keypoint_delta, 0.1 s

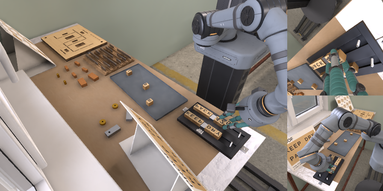R 298 620 504, -23 87 44, 64 48 -61, 31. Base. Camera 1474, -2 69 73, 100 3 0

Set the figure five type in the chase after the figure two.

R499502500504503497498498503 B500500500
